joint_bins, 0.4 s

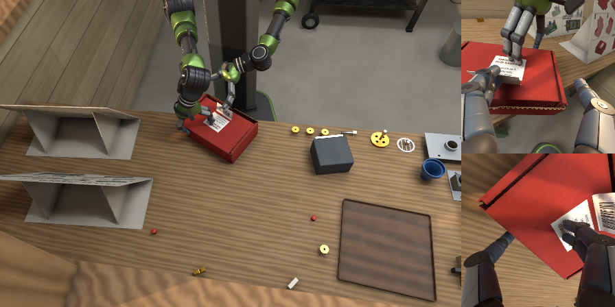R joints -3 5 88 -28 -86 -100, 498 -223 83, -3 19 -98, -23 95 19, 77, tips 0 -47 146, 12 47 146, -12 47 146. L joints -36 -9 81 83 -53 7, 397 -155 111, 59 -70 -40, -75 -66 5, 119, tips 0 69 146, 12 -66 146, -12 -69 146. Torso joints 828. Base. Camera 1211 -173 1057, -51 4 -86, 16 99 -4

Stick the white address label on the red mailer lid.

128 128 128 128 128 128 125 128 128 128 128 128 128 128 128 128 128 128 129 127 128 129 242 128 128 128 128 128 128 128 129 129 128 128 128 128
